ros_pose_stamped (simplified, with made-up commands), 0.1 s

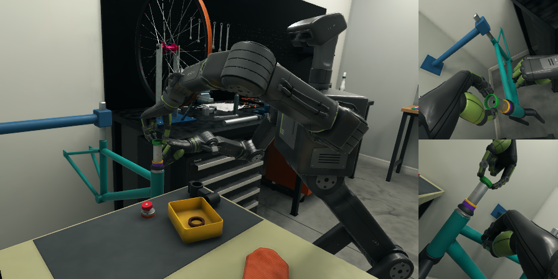R 526 -93 18, 62 36 -69, 61 33 72, 0, tips 14 41 124, 21 51 126, 4 50 125, -12 51 122, -28 53 109. L 525 -5 140, 1 0 -100, -82 57 -1, 29, tips 14 -24 124, 24 -67 125, 6 -68 125, -10 -42 56, -22 -41 51. Base. Camera 414 896 414, -6 -96 -28, -100 4 6
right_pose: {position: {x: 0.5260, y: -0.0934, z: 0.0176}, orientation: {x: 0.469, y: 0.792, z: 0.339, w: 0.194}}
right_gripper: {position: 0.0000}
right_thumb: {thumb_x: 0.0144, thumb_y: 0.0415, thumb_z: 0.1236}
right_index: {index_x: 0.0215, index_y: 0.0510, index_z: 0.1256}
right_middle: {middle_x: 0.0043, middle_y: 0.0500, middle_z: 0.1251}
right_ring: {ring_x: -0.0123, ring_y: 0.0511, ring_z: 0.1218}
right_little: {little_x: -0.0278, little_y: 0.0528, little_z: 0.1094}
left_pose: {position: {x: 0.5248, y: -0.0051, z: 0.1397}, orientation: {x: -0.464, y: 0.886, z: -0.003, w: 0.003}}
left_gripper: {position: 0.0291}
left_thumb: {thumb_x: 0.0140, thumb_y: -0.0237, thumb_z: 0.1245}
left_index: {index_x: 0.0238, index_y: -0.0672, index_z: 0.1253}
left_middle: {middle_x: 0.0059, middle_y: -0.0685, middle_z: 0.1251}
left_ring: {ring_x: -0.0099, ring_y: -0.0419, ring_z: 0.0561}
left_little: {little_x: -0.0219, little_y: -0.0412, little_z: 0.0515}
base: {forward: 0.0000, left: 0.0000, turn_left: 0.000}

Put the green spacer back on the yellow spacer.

right_pose: {position: {x: 0.5261, y: -0.0932, z: 0.0176}, orientation: {x: 0.469, y: 0.792, z: 0.339, w: 0.194}}
right_thumb: {thumb_x: 0.0146, thumb_y: 0.0436, thumb_z: 0.1230}
right_index: {index_x: 0.0207, index_y: 0.0481, index_z: 0.1246}
right_middle: {middle_x: 0.0044, middle_y: 0.0494, middle_z: 0.1247}
right_ring: {ring_x: -0.0123, ring_y: 0.0512, ring_z: 0.1218}
right_little: {little_x: -0.0276, little_y: 0.0535, little_z: 0.1094}
left_pose: {position: {x: 0.5249, y: -0.0057, z: 0.1376}, orientation: {x: -0.464, y: 0.886, z: -0.003, w: 0.003}}
left_gripper: {position: 0.0142}
left_thumb: {thumb_x: 0.0146, thumb_y: -0.0337, thumb_z: 0.1225}
left_index: {index_x: 0.0236, index_y: -0.0635, index_z: 0.1245}
left_middle: {middle_x: 0.0058, middle_y: -0.0636, middle_z: 0.1234}
left_ring: {ring_x: -0.0100, ring_y: -0.0421, ring_z: 0.0557}
left_little: {little_x: -0.0212, little_y: -0.0404, little_z: 0.0523}
base: {forward: -0.0002, left: -0.0001, turn_left: 0.000}
